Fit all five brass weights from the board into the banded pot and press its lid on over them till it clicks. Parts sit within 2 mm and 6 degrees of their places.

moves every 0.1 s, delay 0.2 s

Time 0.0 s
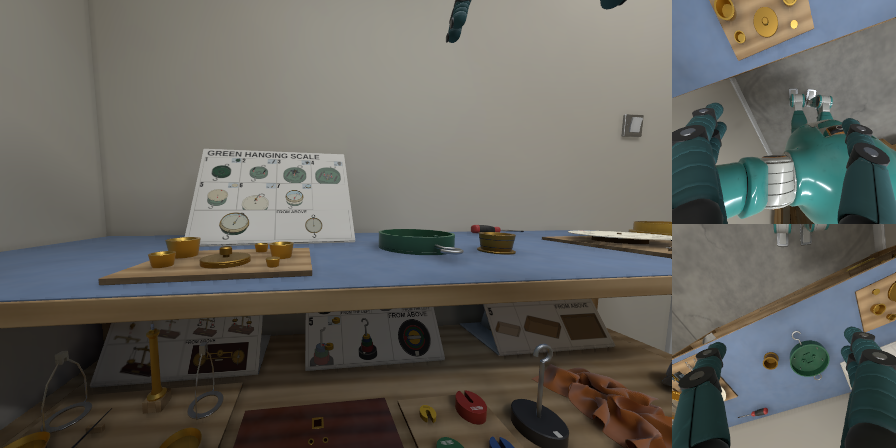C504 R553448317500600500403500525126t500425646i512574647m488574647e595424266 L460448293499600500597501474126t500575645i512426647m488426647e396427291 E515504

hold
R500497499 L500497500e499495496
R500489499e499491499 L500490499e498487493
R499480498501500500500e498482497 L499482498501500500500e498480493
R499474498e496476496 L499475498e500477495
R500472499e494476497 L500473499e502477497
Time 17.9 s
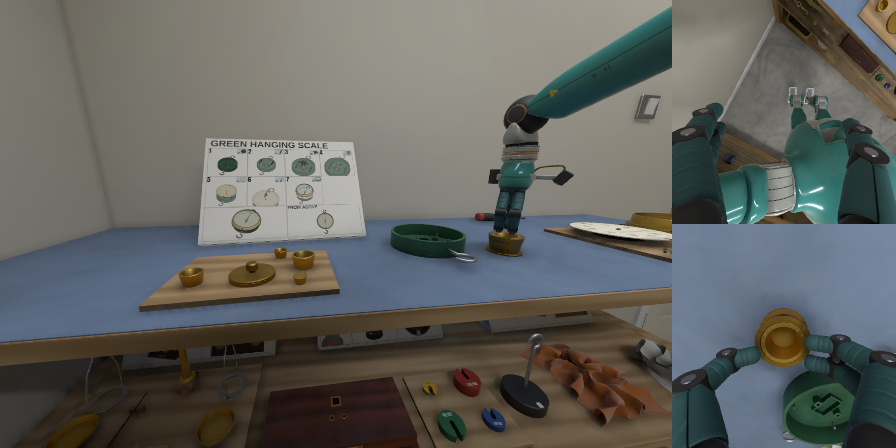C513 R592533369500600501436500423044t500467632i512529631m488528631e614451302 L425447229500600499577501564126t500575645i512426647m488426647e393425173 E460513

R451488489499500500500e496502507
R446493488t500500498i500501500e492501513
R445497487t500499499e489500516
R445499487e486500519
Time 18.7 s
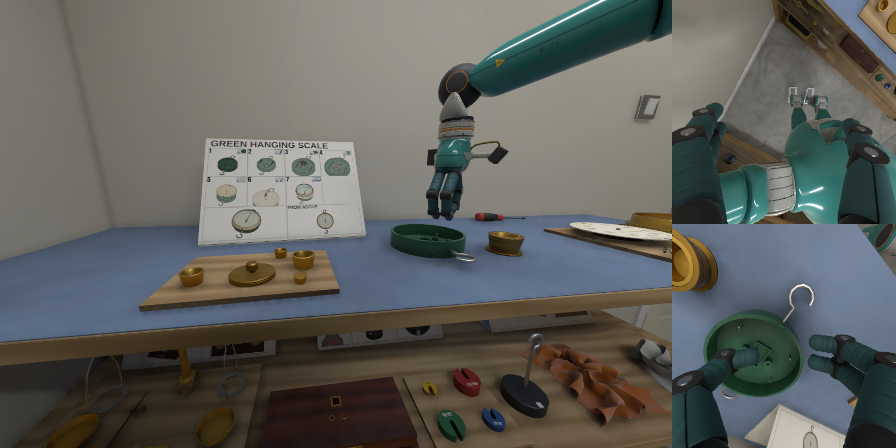C513 R552525359501600500436500423048t500467629i512532631m488532631e608450310 L425447229500600499577501564126t500575645i512426647m488426647e393424173 E460513

R446500487
R445500487
R445500487e463501525
R445500487500500501500e459499523
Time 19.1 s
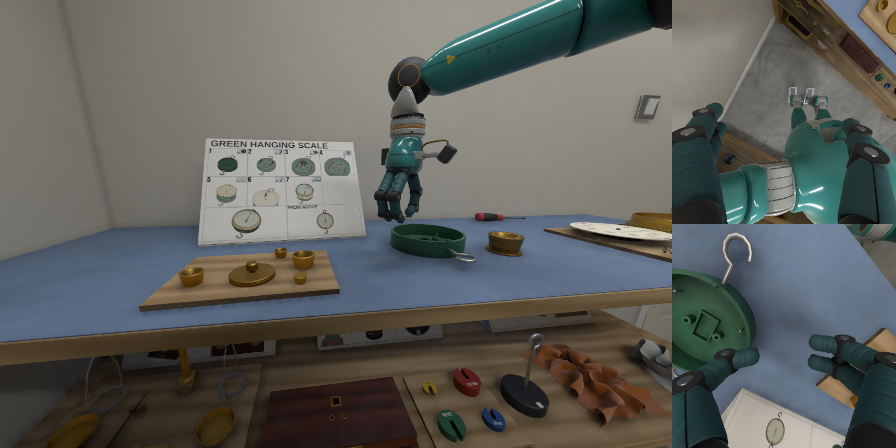C513 R528525353501600500436500423048t500467629i512532631m488532631e596451322 L425447229500600499577501564126t500575645i512426647m488426647e393424173 E460513

R444500487e457499521
R446502487e454502519
R448503488e454503516
R455505489e460502511
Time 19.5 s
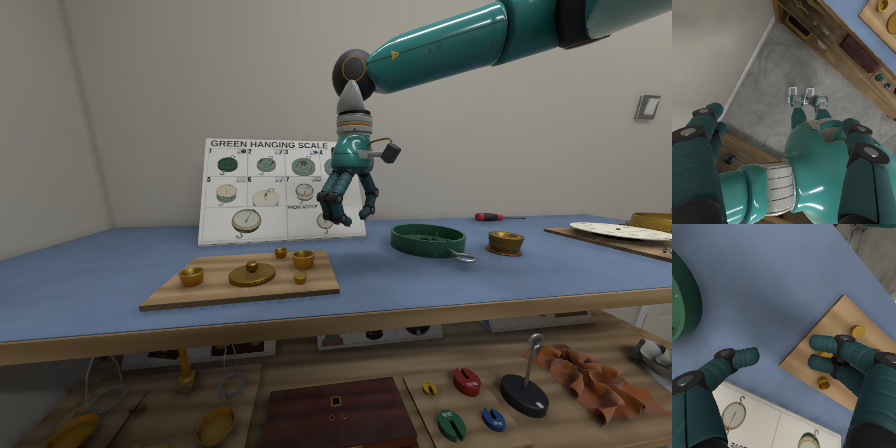C513 R504526347500600500436500423048t500467629i512532631m488532631e578452332 L425447229499600499577501564126t500575645i512426647m488426647e393425173 E460513

R466508492e468504508
R479511495
R490509497
hold
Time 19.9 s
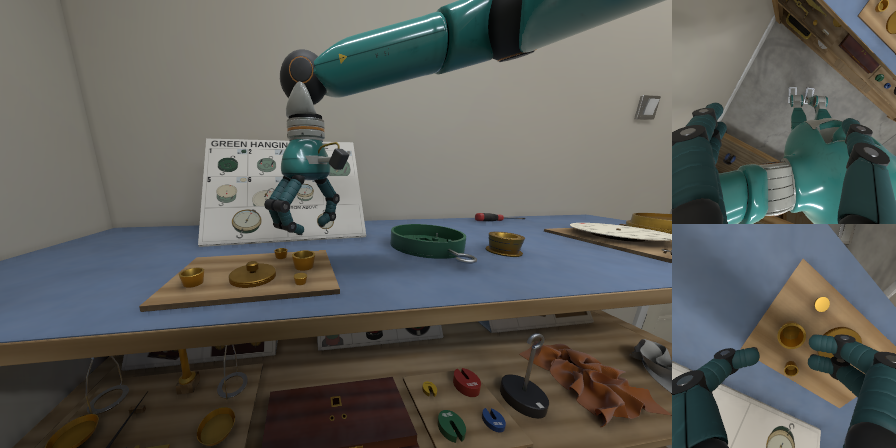C513 R487529343501600500436500423048t500467629i512532631m488532631e560453338 L425447229500600499577501564126t500575645i512426647m488426647e393425173 E460513

R500500500
hold
R500501500
R500507500
R500513499
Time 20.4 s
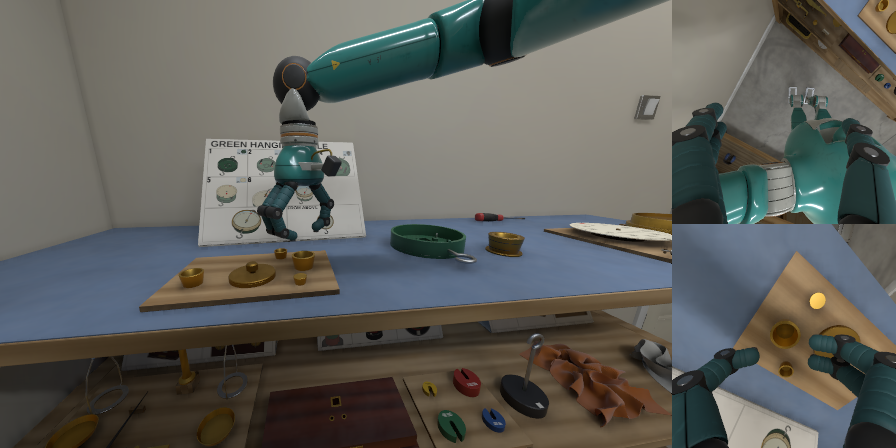C513 R485530343500600500436500423048t500467629i512532631m488532631e557454338 L425447229500600499577501564126t500575645i512426647m488426647e393425173 E460513

R501517499
R500517499
R500515500
R500510500
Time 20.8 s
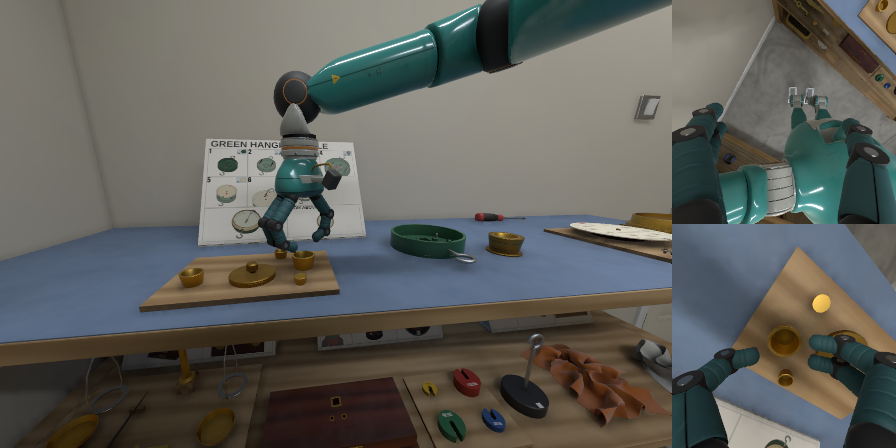C513 R485536342500600500436500423048t500467629i512532631m488532631e557456339 L425447229500600499577501564126t500575645i512426647m488426647e393425173 E460513

R500505500
hold
hold
hold
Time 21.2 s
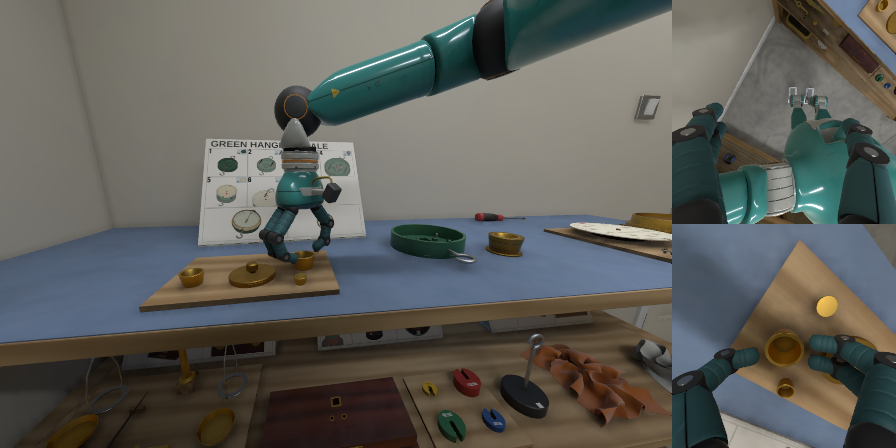C513 R485539342500600500436500423048t500467629i512532631m488532631e556458339 L425447229500600499577501564126t500575645i512426647m488426647e393425173 E460513

Rt500504500i500495500m500495500
hold
Rt500504500i500495500m500495500
Rt500506500i500495500m500495500
Ri500495500m500495500
Ri500495500m500495500
Rt500503500i500495500m500495500
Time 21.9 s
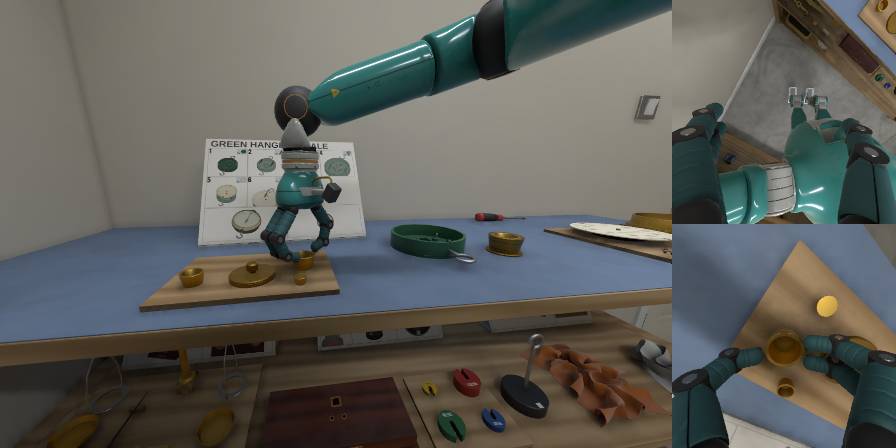C513 R485539342500600500436500423038t500472629i512527631m488526631e556458339 L425447229500600499577501564126t500575645i512426647m488426647e393425173 E460513

Rt500499499i500499499m500499499
Rt500502498i500497498m500497498
Rt500505497i500495497m500496497
Rm500496498
Rt500507497i500494498m500494498
hold
